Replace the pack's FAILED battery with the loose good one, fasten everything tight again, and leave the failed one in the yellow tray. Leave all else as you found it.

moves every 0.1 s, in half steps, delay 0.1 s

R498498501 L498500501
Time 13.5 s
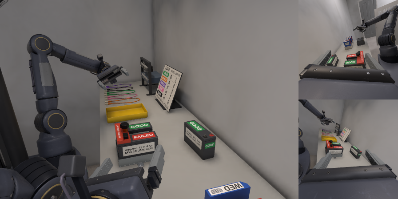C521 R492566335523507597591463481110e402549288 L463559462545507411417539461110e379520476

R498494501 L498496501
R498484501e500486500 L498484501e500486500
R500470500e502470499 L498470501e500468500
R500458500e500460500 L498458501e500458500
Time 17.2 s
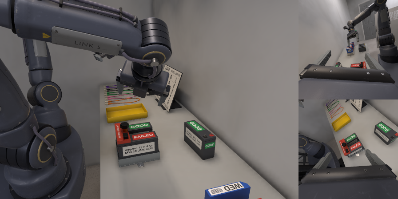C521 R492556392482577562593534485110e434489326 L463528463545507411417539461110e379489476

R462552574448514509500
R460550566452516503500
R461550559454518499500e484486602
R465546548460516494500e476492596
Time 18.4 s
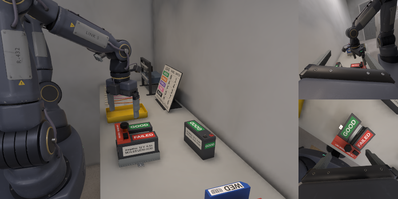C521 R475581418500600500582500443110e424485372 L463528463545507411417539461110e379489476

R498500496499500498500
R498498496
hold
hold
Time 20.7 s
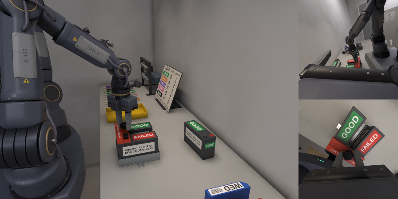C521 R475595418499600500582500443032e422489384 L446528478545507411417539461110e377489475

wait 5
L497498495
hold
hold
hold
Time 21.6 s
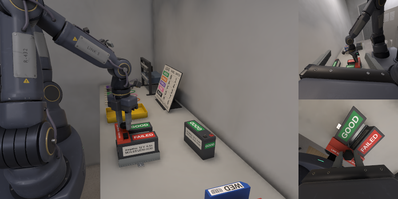C521 R475595418499600500582500443032e422489384 L446528478545507411417539461110e377489474

R499498498502456499500
R499498498502410499500
R499498498502394499500
R499498498502396499500
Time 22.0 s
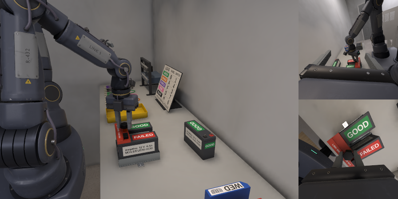C521 R474595418500600500600500492032e428487379 L446528478545507411417539461110e377489474

R499498498502394499500
R499498498502394499500
R499498498502394499500
R499498498502396499500
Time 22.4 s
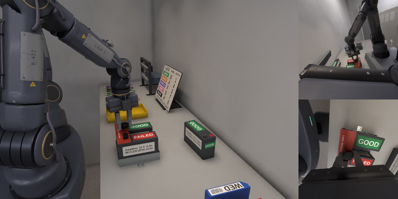C521 R474595418500600500575500566032e435486372 L446528478545507411417539461110e377489474

R499498498502394499500
R499498498502394499500
R499498498502396499500
R499498498502396499500
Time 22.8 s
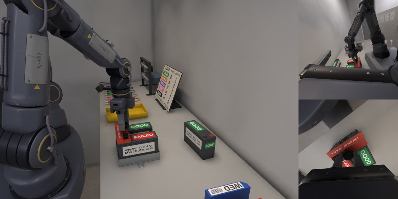C521 R474595418500600500505500600032e442486367 L446528478545507411417539461110e377489474

R500498500502394499500
R500498500502396499500
R500498500502396499500
R500498500502394499500
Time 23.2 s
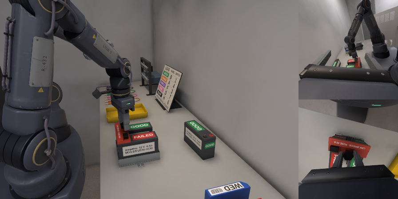C521 R474595418500600500431500573032e447487363 L446528478545507411417539461110e377489474

R500498500502396499500
R500498500502394499500
R500498500502394499500
R500498500502394499500e514504488
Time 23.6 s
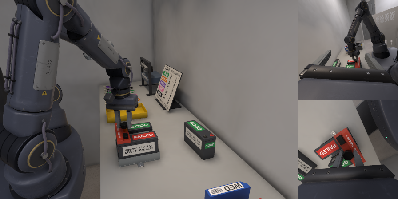C521 R475595418500600500400500492032e452489360 L446528477545507411417539461110e377489474

R500498500502394499500
R500498500502396499500
R499498498502396499500
R499498498502396499500
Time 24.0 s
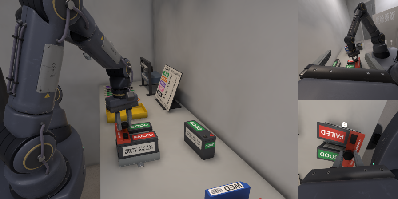C521 R475595418500600501429500430032e456490357 L446528478545507411417539461110e377489474

R499498498502394499500
R499498498502394499500
R499498498500394500500
R499498498500396500500
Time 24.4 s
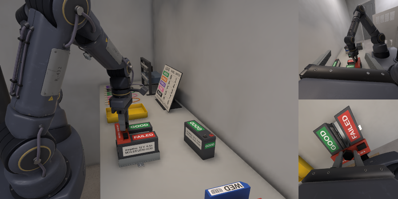C521 R475595418500600500501500400032e461492355 L446528478545507411417539461110e377489474

R499498498502394499500
R499498498502394499500
R499498498500396500500
R499498498502402499513e512508493
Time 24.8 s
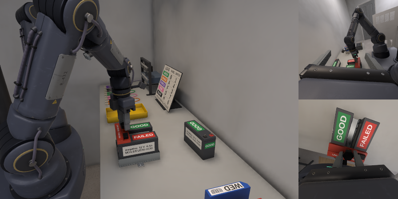C521 R475595418499600500572500431032e465494352 L446528478545507411417539461110e377489474

R499498498502438499500
hold
R499498498500498500500
hold
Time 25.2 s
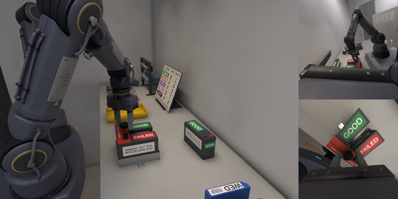C521 R475595418500600500588500453045e466495352 L446528478545507411417539461110e377489474

hold
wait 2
R498498496500544500500
R498498496500588500500
R497500499500606500500
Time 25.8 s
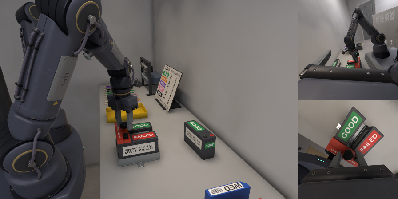C521 R475595418500600500561500421045e464494353 L446528477545507411417539461110e377489474

R499500498500606500500
R499498498502604499500
R499498498502604499500
R499498498500606500500
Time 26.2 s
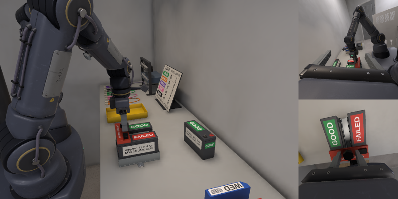C521 R475595418500600501496501400045e460491355 L446528478545507411417539461110e377489474

R499500498501606502500
R499500498501606502500
R498498496500606500500
R497498499500606500500
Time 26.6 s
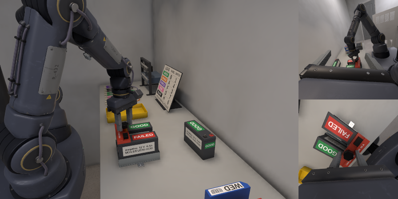C521 R475595418500600501425501434045e456490357 L446528478545507411417539461110e377489474

R499500498500604500500
R499500498500604500500
R499498498500606500500e474492516
R498498496501606502500
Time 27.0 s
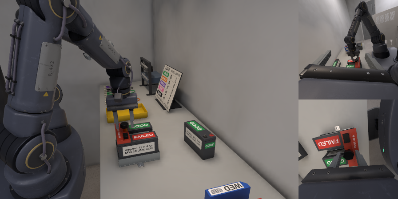C521 R475595418501600501402501518045e451488360 L446528478545507411417539461110e377489474

R498498496501606502500
R498500496500604500500
R499500498500606500500
R499498498500606500500
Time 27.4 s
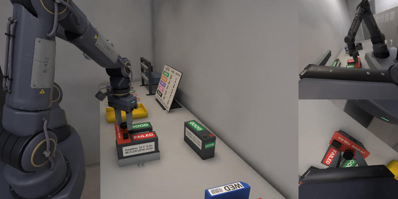C521 R475595418501600500436500577045e447487363 L446528478545507411417539461110e377489474

R499498498500604500500
R496498497500606500500
R496498497502606499500e471496522
R499500498502606499500
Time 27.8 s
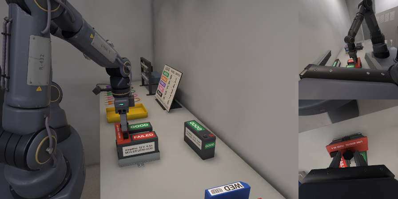C521 R475595418501600500521500598045e441486367 L446528478545507411417539461110e377488474

R499500498500604500500
R498498496501604502500
R498498496501606502500
R498500496500604500500
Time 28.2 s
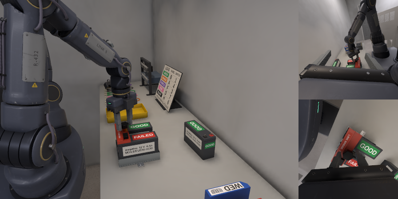C521 R475595418500600500579500561045e435486372 L446528478545507411417539461110e377488475

R499500498500604500500
R499498498500606500500
R499498498500604500500
R498500496500608500500
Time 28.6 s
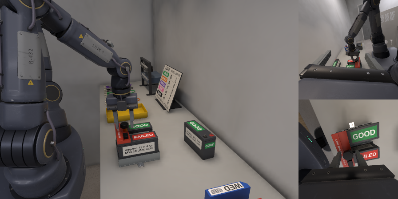C521 R475595418500600500599500486045e428487378 L446528478545507411417539461110e377488475

R498500496500598500500
R499498498502560499500
R499498498
R498500496500502500500
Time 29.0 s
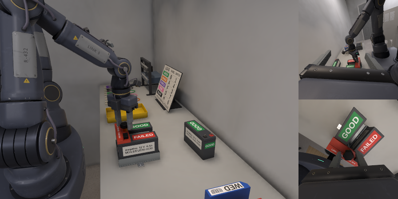C521 R475595418500600501582500443045e423488382 L446528478545507411417539461110e377488475

R498500496500500500473
hold
hold
hold
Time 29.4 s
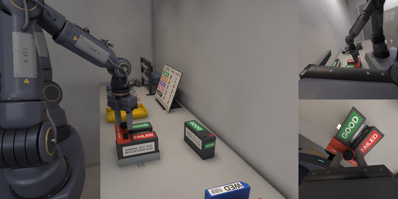C521 R475595418500600500582500442034e423488382 L446528478545507411417539461110e377488475

hold
hold
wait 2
R499498498500454500500
R499498498500410500500
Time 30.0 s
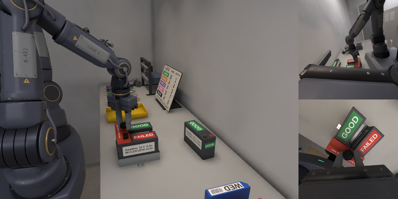C521 R475595418500600500589500454033e425488381 L446528478545507411417539461110e377488475

R499498498500394500500
R499498498500394500500
R499498498500396500500
R499498498500396500500
